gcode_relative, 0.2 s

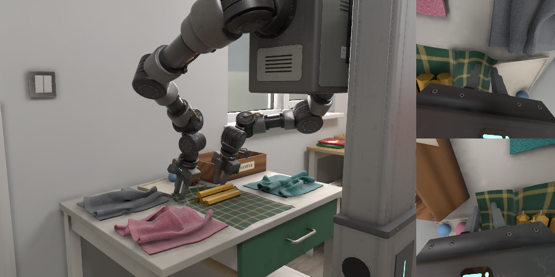R 553 -138 20, 36 1 -93, -93 -2 -36, 25. L 554 61 20, 36 1 -93, 93 3 36, 25. Base. Camera -420 796 410, 74 -66 -15, -67 -74 0

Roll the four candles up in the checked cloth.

T1 G91 G1 X-3.4 Y0.0 Z-0.1 A0.0 B0.0 C0.0 S26.2
T2 G91 G1 X-3.3 Y-0.2 Z-0.2 A0.0 B0.0 C0.0 S24.8
